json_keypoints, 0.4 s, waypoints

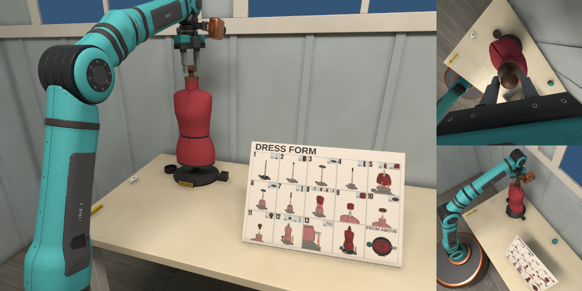R 695 -336 452, 0 0 -100, 61 -80 0, 42. Base. Camera -418 -327 582, 92 -9 -37, -10 -99 -2
{"arm": {"points": [694.7, -335.8, 572.2, 675.9, -311.2, 452.1, 713.7, -360.8, 452.3]}, "base": [0.0, 0.0, 0.000]}

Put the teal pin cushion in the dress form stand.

{"arm": {"points": [695.0, -335.5, 572.5, 674.8, -308.4, 452.5, 715.2, -363.0, 452.6]}, "base": [0.0, -0.2, 0.000]}
